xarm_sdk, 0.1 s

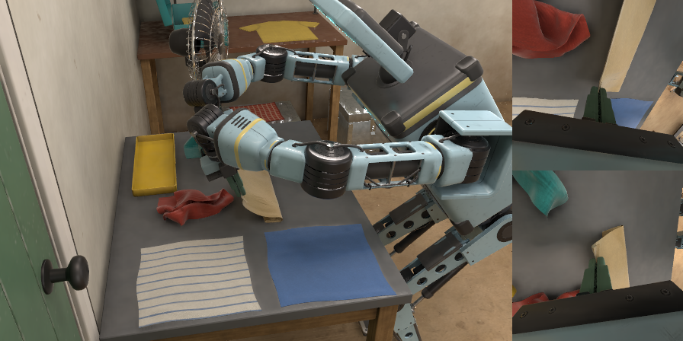R 570 -105 850, -35 -1 -94, -94 0 35, 2. L 573 86 850, -33 0 -94, -94 -1 33, 2. Base. Camera 692 1115 1554, -13 -84 -53, -99 17 -2
right.set_servo_cartesian([570.0, -105.4, 849.5, 159.5, -0.6, -90.0])
right.set_gripper_position(14)
left.set_servo_cartesian([572.7, 86.3, 849.9, 160.5, 0.4, -89.7])
left.set_gripper_position(14)
base.move(0.0, 0.0, 0.0)

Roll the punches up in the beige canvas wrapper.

right.set_servo_cartesian([574.4, -106.5, 841.4, 159.2, -0.5, -90.0])
right.set_gripper_position(22)
left.set_servo_cartesian([578.0, 86.2, 843.3, 160.2, 0.8, -89.7])
left.set_gripper_position(22)
